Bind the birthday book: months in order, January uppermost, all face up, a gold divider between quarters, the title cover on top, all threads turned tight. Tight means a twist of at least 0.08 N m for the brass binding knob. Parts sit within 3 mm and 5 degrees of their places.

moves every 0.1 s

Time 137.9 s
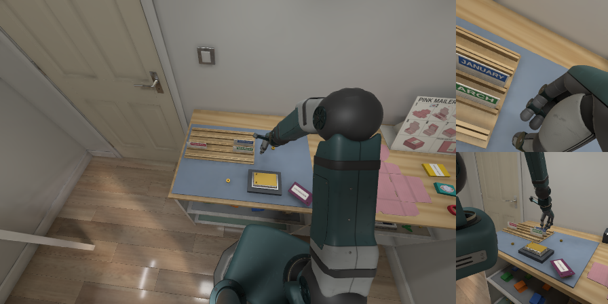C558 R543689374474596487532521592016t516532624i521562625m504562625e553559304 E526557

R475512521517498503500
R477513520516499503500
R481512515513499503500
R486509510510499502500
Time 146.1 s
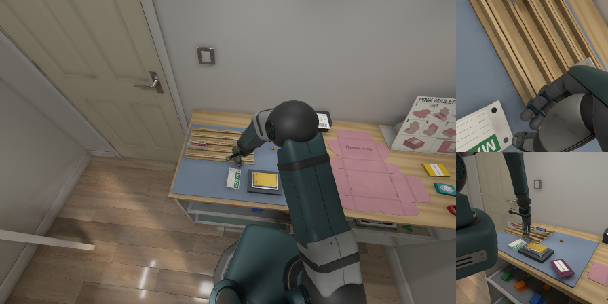C558 R515706361509595469473532591015t515532624i521562625m504562625e534571309 E526557

R499500500
hold
hold
R500507498502500501500
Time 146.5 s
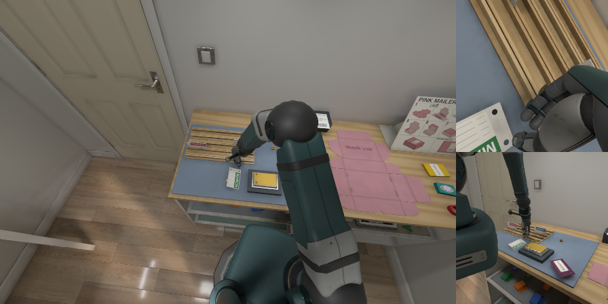C558 R514706361509595470473531591015t515532624i521562625m504562625e534571309 E526557

R500515496504500501500
R501517495504500501500
R501515495503499501500
R501509492
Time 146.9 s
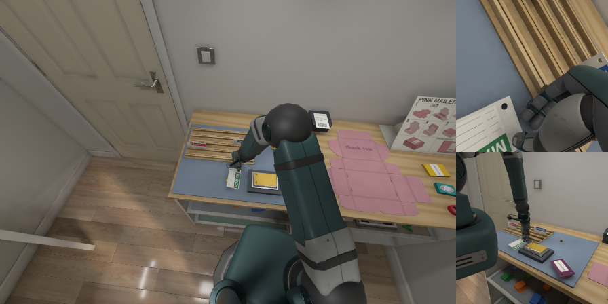C558 R515713359508596475472527592015t515532624i521562625m504562625e533574311 E526557

R501504488
R501500485501499500500
R501500483
R502500483
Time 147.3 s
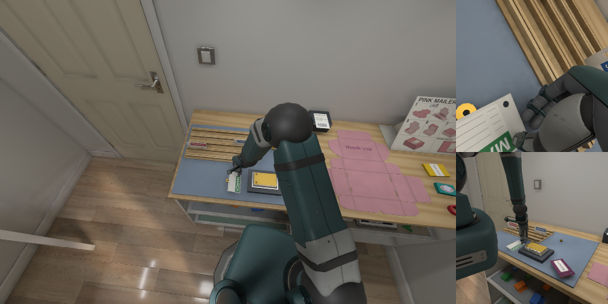C558 R515713353508597476471525592015t515532624i521562625m504562625e533573310 E526557

R502500483
R502500483500499500500
R502500483
R502500483
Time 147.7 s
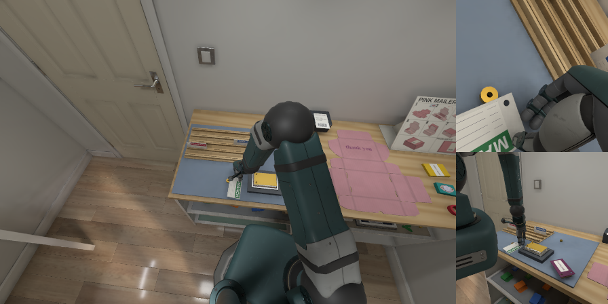C558 R516713345508597476470525592015t515532624i521562625m504562625e532571309 E526557

R502500484499499500500
R502500485
R502500486
R501500492
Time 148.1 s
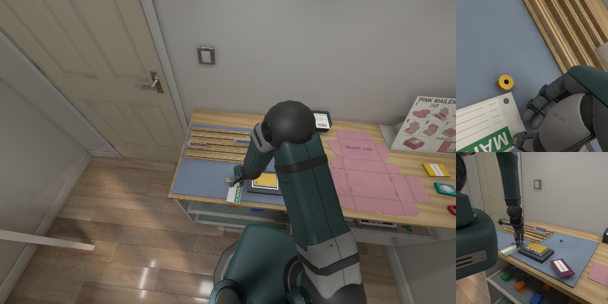C558 R517713339508597475469526592015t515532624i521562625m504562625e532569308 E526557

hold
hold
R500500500500504502500
R501499500500510504500
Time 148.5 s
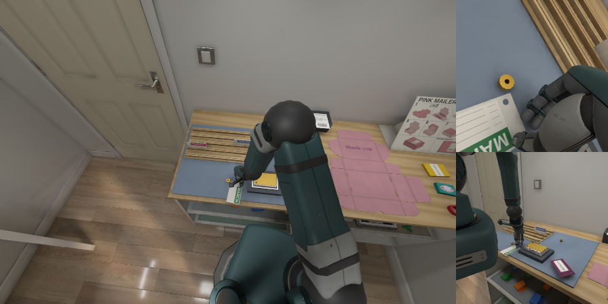C558 R517713339505597475473525593015t515532624i521562625m504562625e532569308 E526557

R502499500499514505500
R502498501499516506500
R502499500499516506500
R502500499499516506500
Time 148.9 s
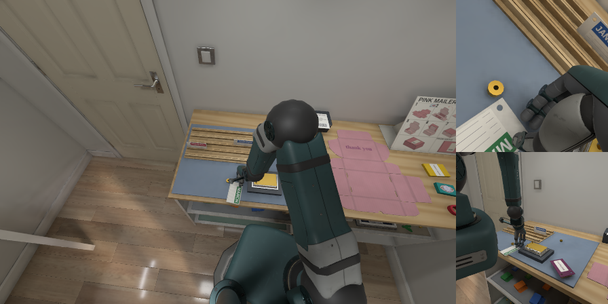C558 R517713339490596474493526596015t515532624i521562625m504562625e533569308 E526557

R502500499499516507500
R502500498500515506500
R502501497500512505500
R502501496499509504500
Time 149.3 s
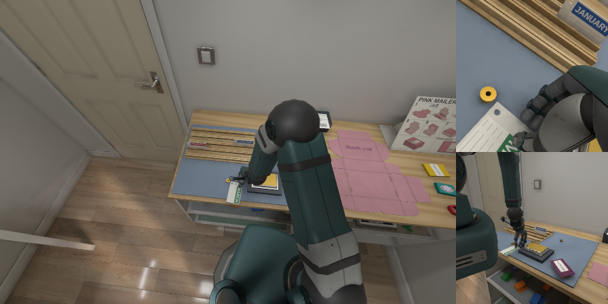C558 R517713338477594477511526596015t515532624i521562625m504562625e534569308 E526557

R502500493
R502500489
R502500487
R502500487
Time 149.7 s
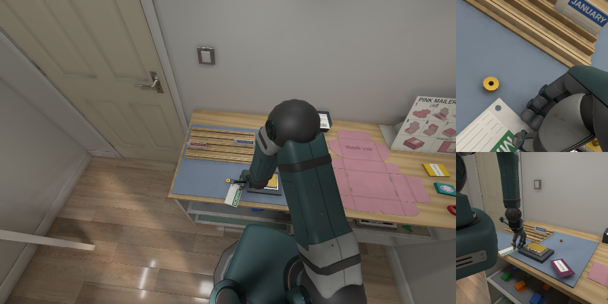C558 R518713333476594477513527595015t515532624i521562625m504562625e534569308 E526557

R503500487
R503500487500499500500
R502500487
R502500489
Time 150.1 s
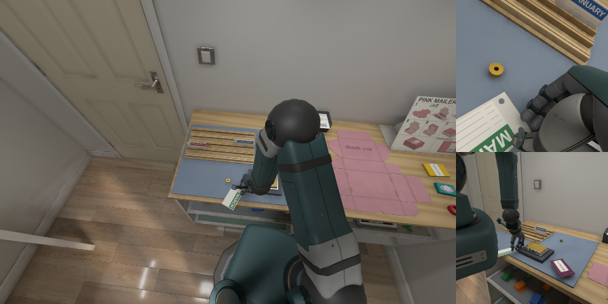C558 R519713328476594476512527596015t515532624i521562625m504562625e534568308 E526557

R501500493
hold
hold
hold
R500494502
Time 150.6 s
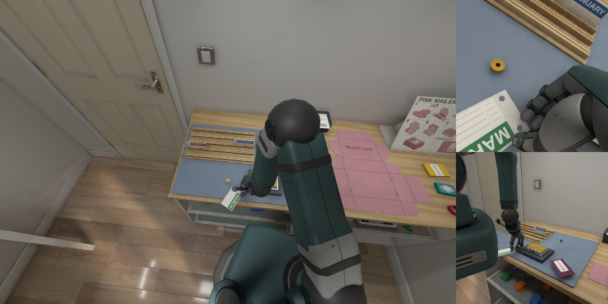C558 R519713327476594476512527596015t515532624i521562625m504562625e533568308 E526557

R500487503
R502481503500501500500
R503477504
R504478504500501500500
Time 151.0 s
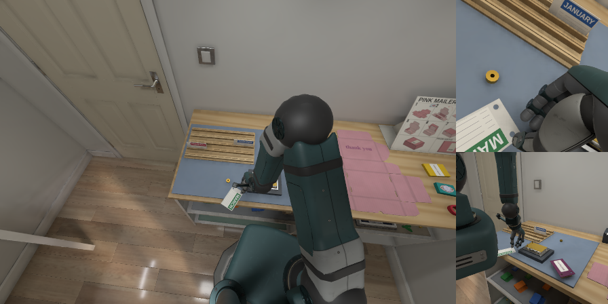C558 R520705328476594477513527595015t515532624i521562625m504562625e536561303 E526557

R503483503500501500500
R502491502
R501497501
hold
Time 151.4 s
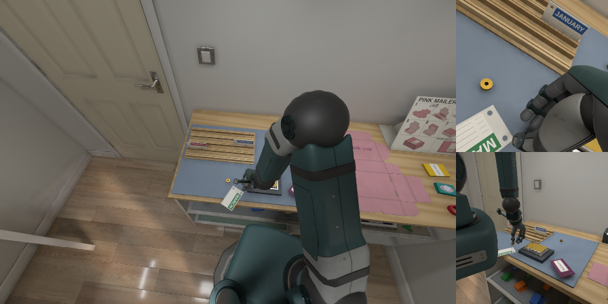C558 R521701329475594477514527595015t515532624i521562625m504562625e538557299 E526557

hold
B496500500
B484500500
B468500501
